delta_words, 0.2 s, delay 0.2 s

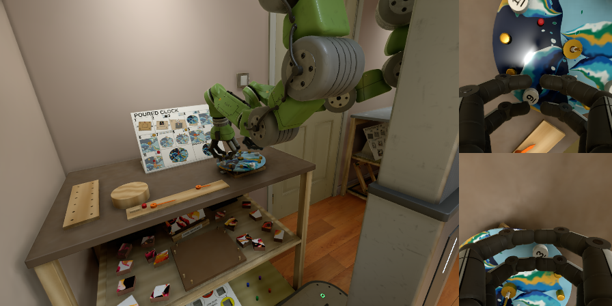R 109 311 891, 6 99 14, 92 0 -39, 0, tips 18 -6 127, 18 5 127, -18 6 126, -18 -6 126. L -32 309 797, 6 99 15, 92 0 -39, 8, tips 19 12 131, 18 -12 130, -18 -14 130, -18 14 130. Base. Camera 1211, -2 34 94, 100 5 0

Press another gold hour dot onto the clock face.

R left 22 up 5 away 25 tipaway 0t500499504i500502504m500504505r500497505 L right 24 up 3 near 27 tipaway 0 close 8t500495500i500505500m500505500r500495500 B500500500
